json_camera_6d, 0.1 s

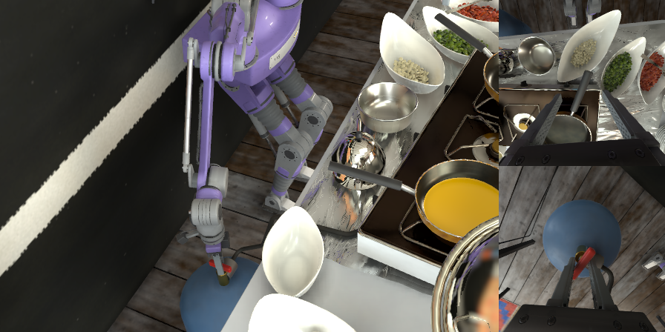R -81 282 1794, 11 69 72, -3 -72 70, 25. L 528 -458 1667, 11 69 72, 45 -68 58, 80. Camera 2022, -11 -69 -72
{"right": {"position": [-0.081, 0.282, 1.794], "rotation": [-0.993, 0.102, 0.061, -0.031, -0.717, 0.696], "gripper": 0.025}, "left": {"position": [0.528, -0.458, 1.667], "rotation": [-0.884, -0.261, 0.388, 0.455, -0.677, 0.579], "gripper": 0.080}}

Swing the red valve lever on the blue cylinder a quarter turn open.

{"right": {"position": [-0.083, 0.282, 1.794], "rotation": [-0.993, 0.090, 0.073, -0.014, -0.719, 0.695], "gripper": 0.042}, "left": {"position": [0.527, -0.458, 1.667], "rotation": [-0.884, -0.261, 0.388, 0.455, -0.677, 0.579], "gripper": 0.080}}
